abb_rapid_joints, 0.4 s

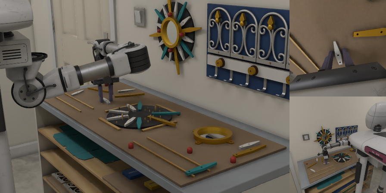R joints 14 101 -90 108 -80 87 8, 604 308 22, 0 -1 -100, 100 -7 0, 31. Torso joints 575. Base. Camera 9 -1400 569, 40 87 -29, 91 -42 -3
MoveAbsJ [14.1,100.8,-90.4,108.0,-79.9,86.6,7.6], vmax, fine, tool0;
g_MoveTo 30.7;
Set_torso [574.7];
Set_base [0.0,0.0,0.0];

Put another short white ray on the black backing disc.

MoveAbsJ [14.3,100.9,-90.2,108.1,-79.7,86.8,7.5], vmax, fine, tool0;
g_MoveTo 0.0;
Set_base [0.1,-0.1,0.0];
